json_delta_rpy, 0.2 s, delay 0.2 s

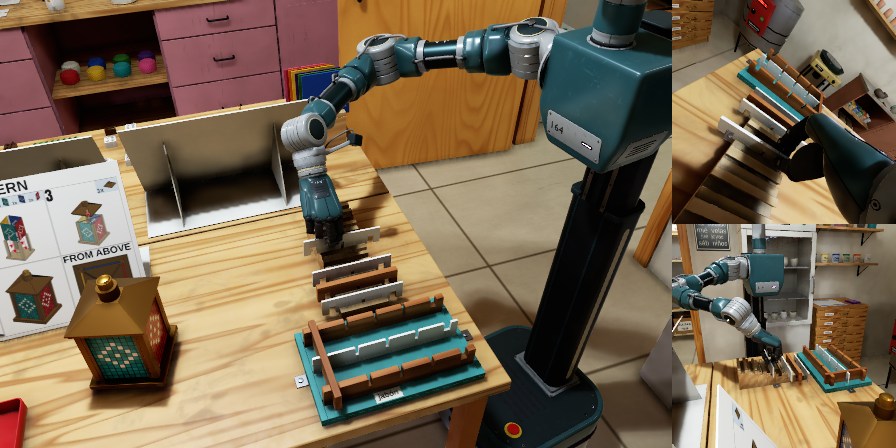R 548 -149 85, 0 1 -100, 15 99 1, 0, tips 15 40 124, 24 55 125, 7 55 125, -10 40 61, -21 40 55. Base. Camera 905 638 849, -33 -69 -64, -89 45 -3

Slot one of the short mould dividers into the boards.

{"arm": {"position": {"x": 8.1, "y": 29.0, "z": 10.7}, "rotation": {"roll": -0.1, "pitch": -0.5, "yaw": -11.2}, "little": {"little_x": -0.2, "little_y": 1.1, "little_z": -2.2}}}
